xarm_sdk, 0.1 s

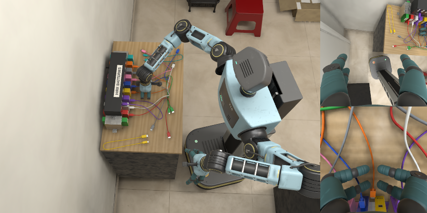R 439 -319 815, 0 0 -100, 27 96 0, 13, tips 19 -15 109, 19 15 109, -19 14 109, -19 -14 109. L 344 227 1154, 29 -21 -93, -21 -97 15, 112, tips 19 66 131, 19 -66 131, -19 -66 131, -19 66 131. Base. Camera 522 477 2435, -8 -39 -92, -97 22 -1
right.set_servo_cartesian([439.0, -319.5, 814.9, -180.0, 0.0, 164.4])
right.set_gripper_position(101)
right.move_thumb(18.6, -14.8, 109.0)
right.move_index(18.6, 14.7, 109.0)
right.move_middle(-18.6, 14.0, 109.2)
right.move_ring(-18.6, -14.0, 109.4)
left.set_servo_cartesian([343.9, 227.3, 1153.8, 170.7, -19.0, -9.3])
left.set_gripper_position(850)
left.move_thumb(18.6, 66.1, 131.0)
left.move_index(18.6, -66.1, 131.0)
left.move_middle(-18.6, -66.1, 131.0)
left.move_ring(-18.6, 66.1, 131.0)
base.move(0.0, 0.0, 0.0)

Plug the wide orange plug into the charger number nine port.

right.set_servo_cartesian([434.6, -317.3, 790.9, -180.0, 0.0, 164.4])
right.set_gripper_position(104)
right.move_thumb(18.6, -14.9, 108.5)
right.move_index(18.6, 14.7, 108.9)
right.move_middle(-18.6, 13.9, 109.3)
right.move_ring(-18.6, -14.7, 109.5)
left.set_servo_cartesian([344.3, 227.4, 1153.6, 170.7, -19.0, -9.3])
base.move(-0.1, 0.0, 0.0)
